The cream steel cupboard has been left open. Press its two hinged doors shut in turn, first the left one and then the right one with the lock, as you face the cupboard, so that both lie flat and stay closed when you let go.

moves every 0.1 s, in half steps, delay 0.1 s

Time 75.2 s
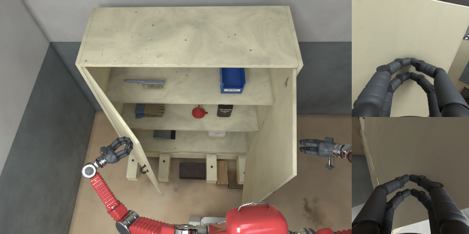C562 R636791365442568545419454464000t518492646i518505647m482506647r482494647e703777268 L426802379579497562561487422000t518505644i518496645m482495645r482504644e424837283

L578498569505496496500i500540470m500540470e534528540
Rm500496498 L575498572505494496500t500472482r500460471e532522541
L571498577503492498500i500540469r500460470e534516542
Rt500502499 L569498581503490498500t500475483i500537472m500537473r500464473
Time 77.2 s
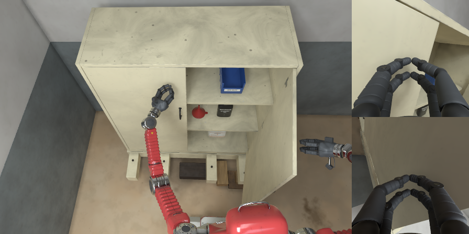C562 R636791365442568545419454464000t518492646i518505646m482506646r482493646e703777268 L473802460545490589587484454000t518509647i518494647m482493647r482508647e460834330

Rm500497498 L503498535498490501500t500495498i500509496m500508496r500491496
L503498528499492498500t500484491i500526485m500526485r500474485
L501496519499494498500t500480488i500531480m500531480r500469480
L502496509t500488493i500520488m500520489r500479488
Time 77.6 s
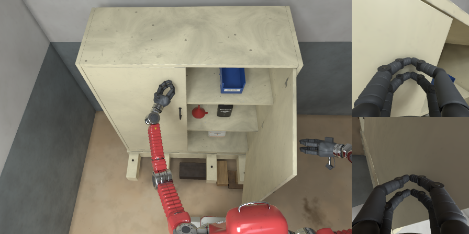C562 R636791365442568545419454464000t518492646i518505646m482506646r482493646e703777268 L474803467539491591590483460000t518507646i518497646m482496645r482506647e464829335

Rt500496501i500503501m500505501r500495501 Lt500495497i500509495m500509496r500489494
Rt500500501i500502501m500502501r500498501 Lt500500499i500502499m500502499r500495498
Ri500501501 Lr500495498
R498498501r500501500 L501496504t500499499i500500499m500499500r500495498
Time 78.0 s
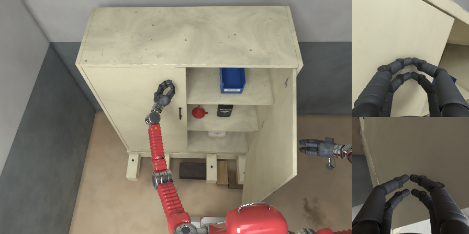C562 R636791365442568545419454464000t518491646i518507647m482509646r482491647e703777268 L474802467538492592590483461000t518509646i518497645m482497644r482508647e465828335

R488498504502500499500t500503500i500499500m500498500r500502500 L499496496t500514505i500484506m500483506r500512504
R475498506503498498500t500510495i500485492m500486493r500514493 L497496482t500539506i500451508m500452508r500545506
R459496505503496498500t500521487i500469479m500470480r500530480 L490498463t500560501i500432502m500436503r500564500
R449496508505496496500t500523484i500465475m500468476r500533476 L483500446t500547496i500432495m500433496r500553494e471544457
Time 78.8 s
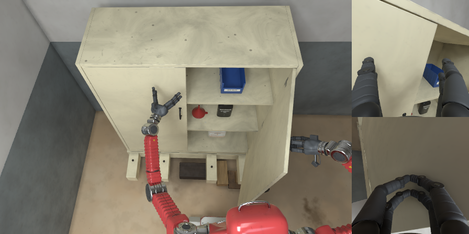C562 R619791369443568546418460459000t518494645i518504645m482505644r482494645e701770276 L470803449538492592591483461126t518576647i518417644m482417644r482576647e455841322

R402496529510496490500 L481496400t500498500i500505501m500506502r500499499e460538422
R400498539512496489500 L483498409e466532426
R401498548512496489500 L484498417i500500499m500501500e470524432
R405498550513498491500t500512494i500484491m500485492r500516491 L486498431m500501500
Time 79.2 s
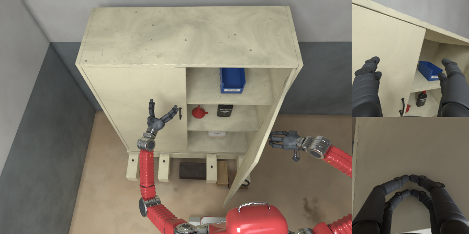C562 R598791376447569549417470454000t518491645i518505645m482507644r482493645e692758291 L466802428538491592591483461126t518575646i518426647m482425646r482574647e447849306

R410498553516500491500t500522486i500469478m500470480r500530479e426444572 L491496450
R415498560517500490500t500524484i500467474m500467476r500532475e418448570 L497496465
R418496567517502490500t500517489i500475483m500476484r500524484e414458568
R422498572516504491500t500510494i500484490m500486491r500515491e411470565 L499498496
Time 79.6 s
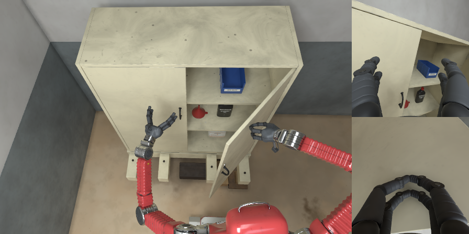C562 R578791389452568556415481450000t518494643i518503644m482505643r482495643e676745308 L464802419538491592590483461126t518574646i518426647m482426646r482574646e443851296

R426498579518504491500t500502498i500494497m500495497r500505497e409476559
R434498578518504491500t500496501i500503502m500504502r500496502
R441496578520506490500m500504502
R448496578520508493500r500497501
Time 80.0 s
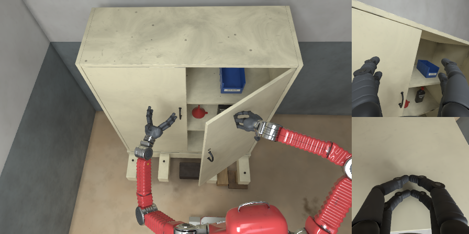C562 R563792406459563565413494451000t518490644i518505645m482507644r482493644e656740321 L464802419538491592590483461126t518574646i518426647m482426646r482574646e443852296

R455498578520508493500t500511494i500485491m500485492r500515491e424508541
R461498578520508493500t500523487i500469478m500469480r500531479e427510536
R468496575520508493500t500526483i500465471m500465473r500535473e434516531
R473496572519508496500t500519489i500473480m500473482r500527482 L500498497
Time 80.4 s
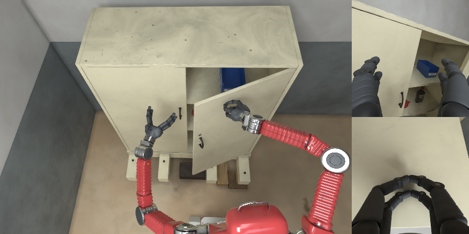C562 R552792424466556576411505455000t518493643i518503643m482505642r482495642e639742330 L464802419538491592590483461126t518574646i518426647m482426646r482574646e443851296

R478496568519508496500t500512493i500481488m500482489r500518489e454542531
R484496566516508495500t500505497i500490494m500491495r500509495e456546532
R487498564516508495500t500498501i500499500m500501501r500499501
R488496561518508497500t500496501i500504502m500505502r500495502e458542524
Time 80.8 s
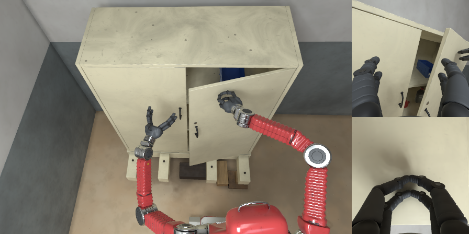C562 R547792439471547583409513461000t518492643i518504643m482506643r482495642e627749337 L464802419538491592590483461126t518574646i518426647m482426646r482574646e443852296

R490498554516508498500t500496501e465550523
R494498549513508498500
R499498546513506498500t500511495i500485491m500485492r500515492
R498498541513506498500t500524487i500469478m500469480r500531480
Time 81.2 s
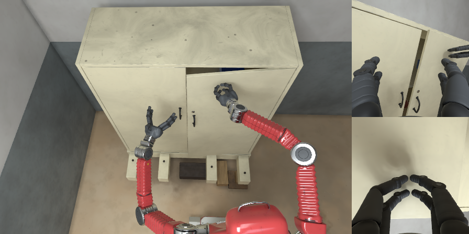C562 R545792451477539589407519468002t518489644i518506645m482509644r482491644e618758341 L464802419538491592590483461126t518574646i518426647m482426646r482574646e443852296

R498498538512506499500t500526484i500466472m500465474r500535474
R496496535510504500500t500519489i500473481m500473482r500526483
R498498531509504498500t500512493i500481489m500482490r500517490
R500498527509504498500t500505497i500490495m500491496r500508496
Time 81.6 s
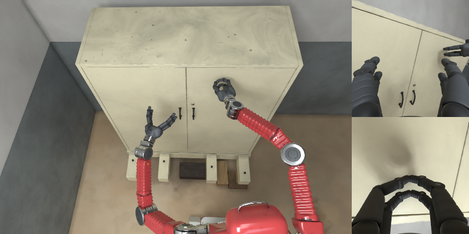C562 R545792460480532593406522472000t518493642i518503643m482505642r482496641e611765343 L464802419538491592590483461126t518574646i518426647m482426646r482574646e443852296

R500498520507502500500t500498501i500500501m500501501r500499501
R501496514506502501500t500495502i500505503m500505503r500495503
R499496506
R501496504t500503498i500496497m500495497r500501499
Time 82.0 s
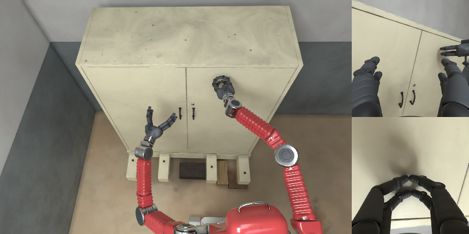C562 R545792464482528594406524475001t518489644i518506645m482509644r482495642e606769344 L464802418538491592590483461126t518574646i518426647m482426646r482574646e443852296

Rt500517491i500477485m500477486r500518489
Rt500527483i500464472m500465473r500531477
Rt500522486i500470477m500469477r500527480
Rt500515491i500478485m500478486r500518488
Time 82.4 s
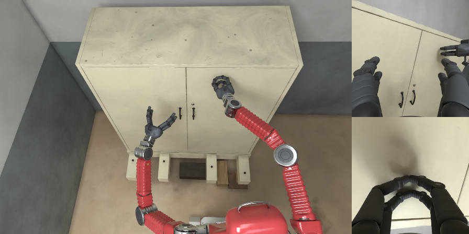C562 R544792464482528594406524475000t518493642i518503642m482507642r482497640e605769344 L464802419538491592590483461126t518574646i518426647m482426646r482574646e443852296

Rt500508496i500486493m500486493r500509496
Rt500501500i500496499m500495499r500501501
R505496494t500495502i500503502m500501502r500495504
R507496482t500468509i500532510m500529510r500470510
R508498464t500439507i500565507m500562507r500438509
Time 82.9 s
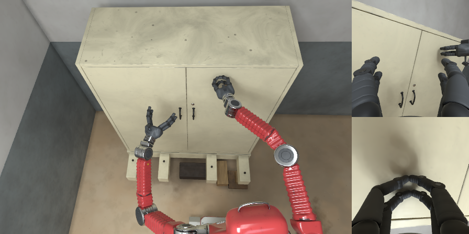C562 R545792464482528594406524475000t518491643i518504644m482508643r482495642e606769344 L464802419538491592590483461126t518574646i518426647m482426646r482574646e443852296

R512498439t500442500i500568498m500565499r500431502
R520496423t500458490i500543491r500437489e582486497
R520500409t500485494i500516494m500515494r500471489e593512499
R518498403t500497498i500505498m500503498r500495498e586520496
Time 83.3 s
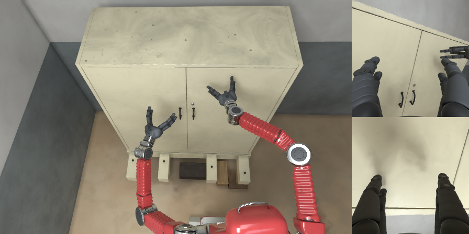C562 R547792452482527595406524476126t518425648i518572649m482574649r482425648e619764343 L464802419538491592590483461126t518574646i518426647m482426646r482574646e443852296

R514494408t500503501r500503501e564518496
R509494421t500503501i500500499r500503501e551520495
R507496445t500502500m500500499r500503500
R505498469t500502500i500500499m500499500
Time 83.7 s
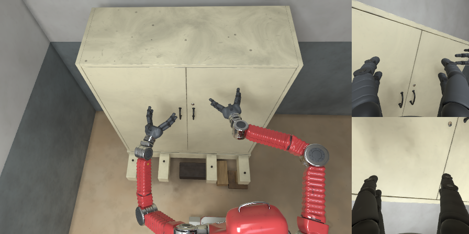C562 R550792433482528594406524475126t518423646i518576648m482576647r482423647e634769342 L464802419538491592590483461126t518574646i518426647m482426646r482574646e443851296

R503498488i500502498
Rt500501500i500503497
Rm500499500
Rr500501500
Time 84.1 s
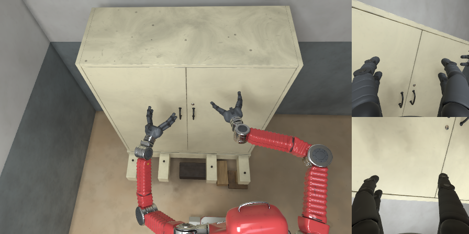C562 R551792430482528594406524475126t518425646i518572649m482575647r482425646e637769342 L464802419538491592590483461126t518574646i518426647m482426646r482574646e443851296

Rt500501500i500502498
hold
R499496496
hold
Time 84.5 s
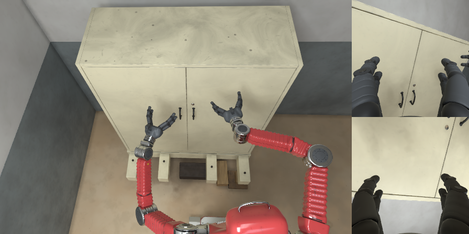C562 R551792430482528594406524475126t518426646i518574647m482574647r482426646e637769342 L464802419538491592590483461126t518574646i518426647m482426646r482574646e443852296

hold
hold
R500498497
hold
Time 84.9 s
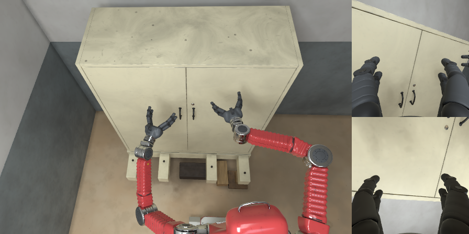C562 R551792429482528594406524475126t518426646i518574647m482574647r482426646e637769342 L464802419538491592590483461126t518574646i518426647m482426646r482574646e443852296

hold
hold
hold
hold
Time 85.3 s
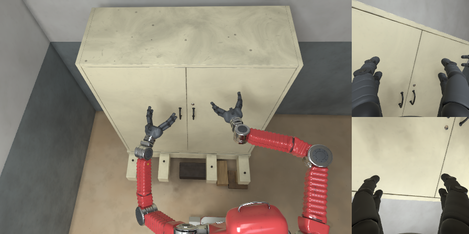C562 R551792429482528594406524475126t518426646i518574647m482574647r482426646e637769342 L464802419538491592590483461126t518574646i518426647m482426646r482574646e443852296

done
